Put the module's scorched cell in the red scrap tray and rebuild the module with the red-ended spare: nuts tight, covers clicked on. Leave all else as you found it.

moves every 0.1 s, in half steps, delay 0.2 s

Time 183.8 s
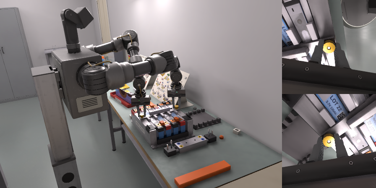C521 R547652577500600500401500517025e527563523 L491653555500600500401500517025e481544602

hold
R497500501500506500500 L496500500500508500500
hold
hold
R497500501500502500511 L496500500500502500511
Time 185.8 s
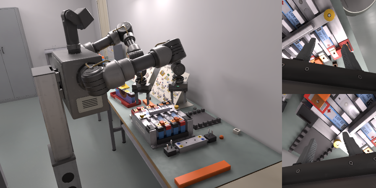C521 R549638561500600500401500516063e536547505 L494638572500600500406500534062e472531617

R511498361499420502500e516472375 L523500640500464500500
R513500359497420501500e506474378 L526500639500464500500e451518578
R515500362497420501500e501484376 L524500638500464500500e453528572
R513500361499420502500e497504368 L522500637502464501500e457530561
R513500361500420500500e490512365 L522502637503464499500e462536554
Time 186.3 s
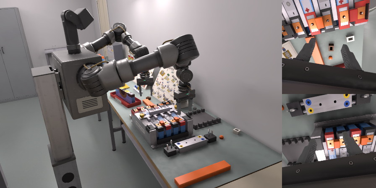C521 R552638526500600500414501450063e542540472 L500638607500600500400500503062e460534639

R514500358500420500500e480520362 L525504636503464499500e471536542
R514500358498420499500e471518369 L521520624500468500500
R513500361497420501500e461512378 L519544602500474500500e497558520
R515502362498420499500e454510386 L514554576503480499500e504560512
R514508364500420500500e450522391 L508546546503488499500
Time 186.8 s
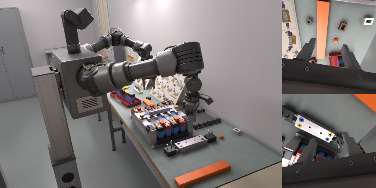C521 R555638491500600500465501406063e538543438 L506639640500600499404500473062e451542651

R511524378500428500500e455540406 L505522519
R507548398500442500500e466550431 L501508503501498498500
R507556426498458499500e479548455
R504540461498476499500e490536477 L500502500500500500500
R503520486498490499500 L501502503
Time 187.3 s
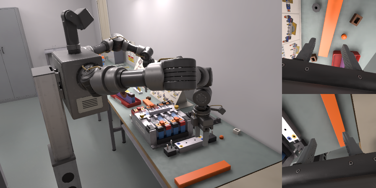C521 R558643460500600501527501404063e527550413 L508648651500600500407500464062e452551653

R501506498
hold
R498498499500500500500
hold
R500500500
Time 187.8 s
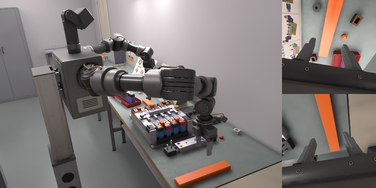C521 R559648454500600500537500407063e526555410 L508648651500600500407500463062e452551653

hold
R502508501 L500508500
R500522500 L500524500
R500550500 L501552498
R500580500e510548506 L500582500
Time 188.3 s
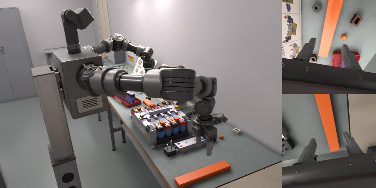C521 R559648454500600500537500407063e526555410 L508648651500600500407500464062e452552653

R502602501 L502602501
R502614501 L502612501
R502604501 L501604498
R498586499 L498588499
R498556499 L498560499
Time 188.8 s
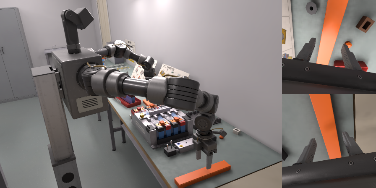C521 R559668454500600499537500407063e529565414 L508668651500600500407500464062e456565651

R498532499 L497532501
R499512502 L500512500
hold
R500500500
R500500500
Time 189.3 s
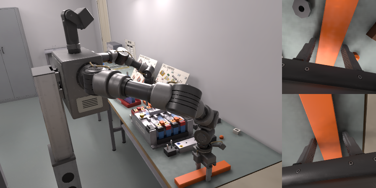C521 R559682454500600500537500407063e531572418 L508682651500600500407500463062e458576648

R500500500500500500468 L500500500500500500469
hold
hold
hold
hold
hold
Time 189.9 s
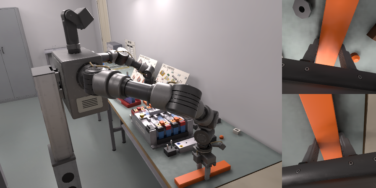C521 R559682454500600500537500407046e531572418 L508682651500600500407500464045e458576648

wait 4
R498498499 L498498499
hold
hold
hold
R500482500 L500482500
R500460500 L500460500
R500426500 L500426500
R497400503 L496400499
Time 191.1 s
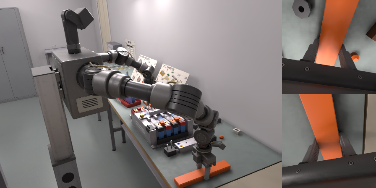C521 R559681454500600500537500407046e531572417 L508681651500600500407500464045e458575648

R490384520 L498382499
R484380541 L497380497500498500500
R474384574 L499384487500488500500
R466396600e528444549 L499398470499476502500
R458422621e541436582 L501424441499450502500
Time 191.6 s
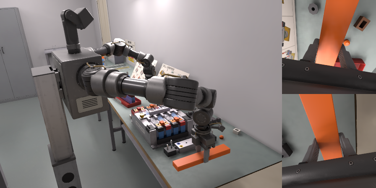C521 R558657458501600500537500407046e528562412 L508657650501600500407501463045e453558653

R454454630e546446597 L500456412499428502500
R453480634e548468610 L500480382500406500500
R452494636e544484624 L499494364500392500500
R453500632e537490626 L498500360498388499500
R453500634e529492631 L498500360498388499500e548518454
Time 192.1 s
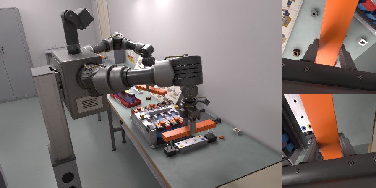C521 R548641487500600500537499407046e537550432 L508641634500600501435501424045e454549651

R453498634e520496632 L499500375498396499500e551494440
R452498631e509498632 L497504390500410500500e549468435
R456498620e502500623 L499514420500434500500e536474445
R463502602e494502605 L498530450500458500500e526502467
R473514575e494512577 L498540478497480501500e513522488
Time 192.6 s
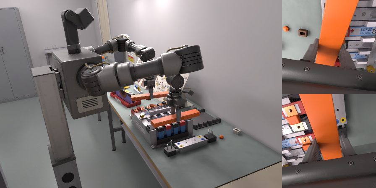C521 R536641520500600499537500407046e544548465 L507641601500600501519500402045e465550639

R483530549e497524552 L498540493
R491540522e501528526 L499526502
R498540506 L500510500
R499526497
R499510497
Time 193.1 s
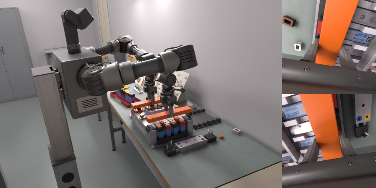C521 R530646537500600499537499407046e543552483 L507650595500600500537500407045e469553634

hold
hold
R499506502 L499506502
R499512502 L501512503
R500520500 L500520500
